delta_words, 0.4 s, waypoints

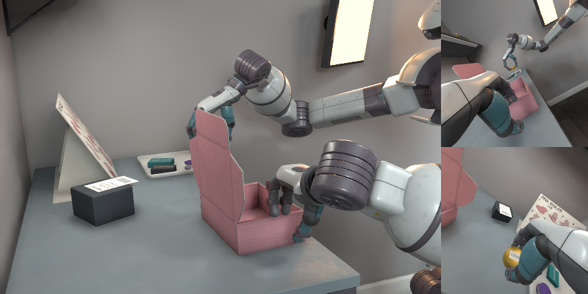R -43 299 1361, -12 99 -3, -95 -13 -28, 48, tips 22 22 153, 30 92 155, 6 90 155. L 115 354 879, -17 89 42, 31 45 -83, 50, tips 22 -23 153, 30 -93 155, 6 -93 155. Base. Camera 1283, -1 22 97, 100 5 0

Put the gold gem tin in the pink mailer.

R right 50 near 90 tipaway 0 close 14t501512498i500492499m500496499 L down 11 tipnear 2 cw 1 tipright 1 close 15t499500500i501509498m500499500 B500500500
